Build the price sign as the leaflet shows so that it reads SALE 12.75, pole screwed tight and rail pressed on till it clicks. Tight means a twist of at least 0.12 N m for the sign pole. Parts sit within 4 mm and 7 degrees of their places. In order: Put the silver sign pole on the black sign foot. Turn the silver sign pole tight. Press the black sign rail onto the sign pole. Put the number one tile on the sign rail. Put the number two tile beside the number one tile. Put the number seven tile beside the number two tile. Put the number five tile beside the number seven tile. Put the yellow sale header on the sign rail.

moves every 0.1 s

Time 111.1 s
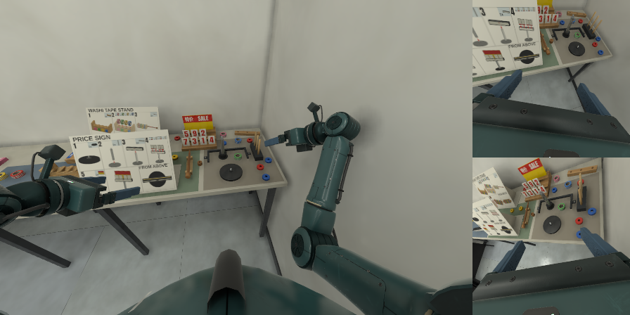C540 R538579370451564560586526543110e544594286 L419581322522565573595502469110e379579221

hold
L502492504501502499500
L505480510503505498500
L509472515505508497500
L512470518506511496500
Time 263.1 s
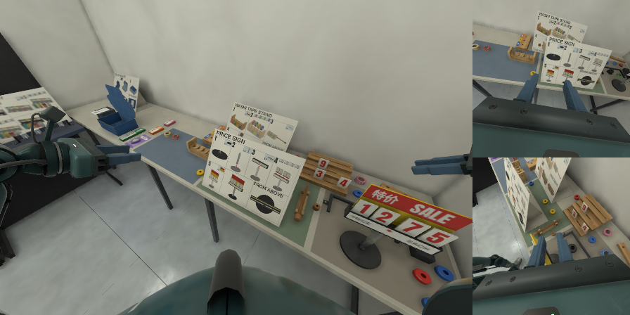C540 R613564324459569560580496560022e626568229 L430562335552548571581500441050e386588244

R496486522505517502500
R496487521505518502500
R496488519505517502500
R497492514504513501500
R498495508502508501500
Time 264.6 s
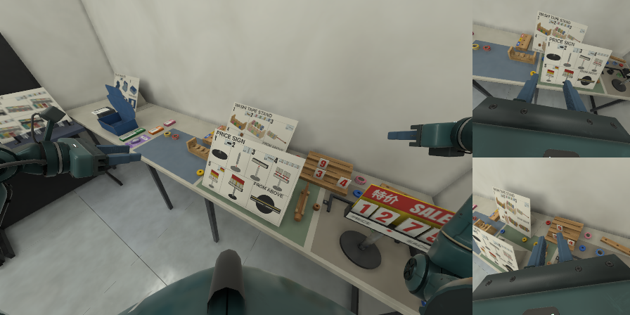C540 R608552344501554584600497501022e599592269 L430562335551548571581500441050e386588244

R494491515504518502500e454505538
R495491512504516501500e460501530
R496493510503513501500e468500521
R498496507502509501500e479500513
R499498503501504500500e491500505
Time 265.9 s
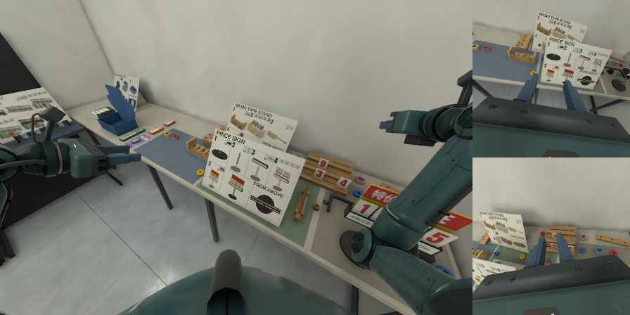C540 R606549349520549585597500477022e579593283 L430563335552548571581500441050e386588244

hold
hold
hold
hold
hold
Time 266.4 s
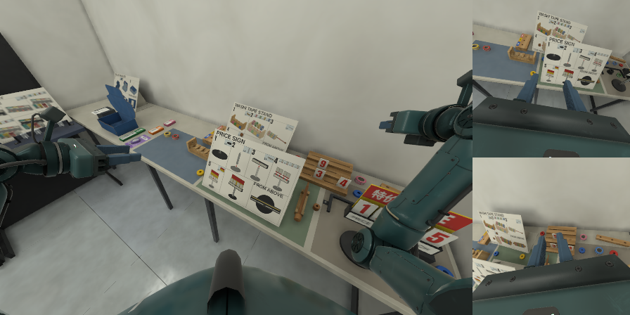C540 R606549349520549585597500478022e579593283 L430563335552548571581500441050e386588244

hold
hold
hold
hold
hold
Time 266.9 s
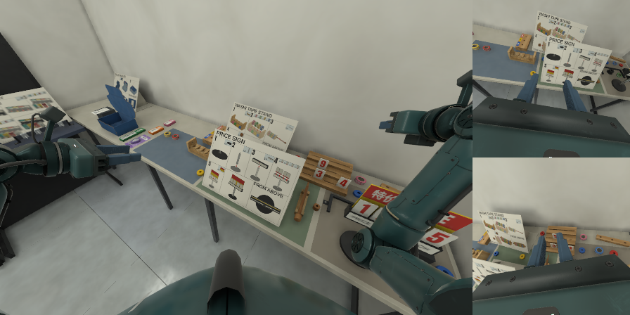C540 R606549349520549585597500478022e579593283 L430563335552548571581500441050e386588244

done
